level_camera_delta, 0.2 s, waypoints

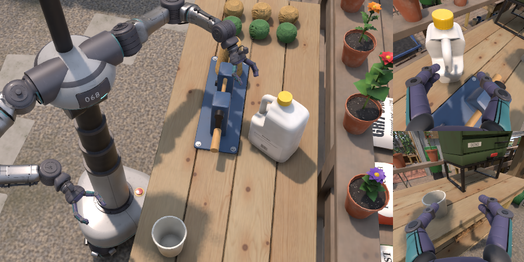R -271 1165 521, 77 21 -61, -62 -1 -79, 56, tips 0 -34 96, 8 33 97, -8 33 97. L 183 1125 982, 48 57 -67, -81 0 -58, 52, tips 0 32 96, 8 -31 97, -8 -32 97. Camera 1385, 1 83 56, 100 -1 0

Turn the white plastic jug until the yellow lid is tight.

done
